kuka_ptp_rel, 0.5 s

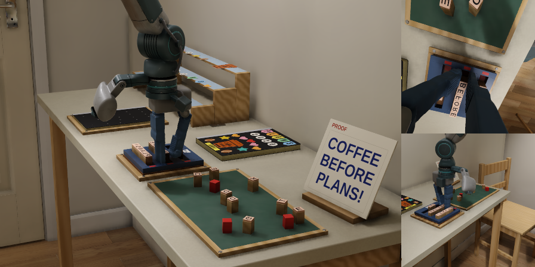R joints -11 59 85 0 36 -59, 642 119 28, 0 0 -100, -94 34 0, 15. Torso joints 266. Camera -233 -922 502, 66 69 -30, 73 -69 0

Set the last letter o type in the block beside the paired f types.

PTP_REL {A1 -0.07, A2 -0.09, A3 0.10, A4 -0.02, A5 -0.01, A6 0.08}
GRIP(29.9)
